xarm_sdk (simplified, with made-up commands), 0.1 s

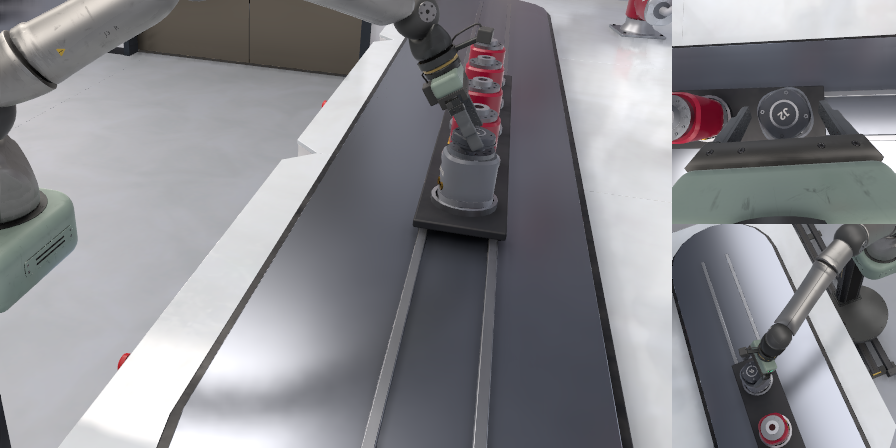R 380 -714 1025, 2 -55 -84, -100 -5 0, 98. Base. Camera -829 -706 1451, 87 16 -47, 21 -98 6
arm.set_servo_cartesian([379.6, -713.6, 1024.6, 179.9, -33.4, -87.3])
arm.set_gripper_position(759)
base.move(0.0, 0.0, 0.0)

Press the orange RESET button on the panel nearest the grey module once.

arm.set_servo_cartesian([380.2, -710.1, 1026.6, 179.9, -33.4, -87.3])
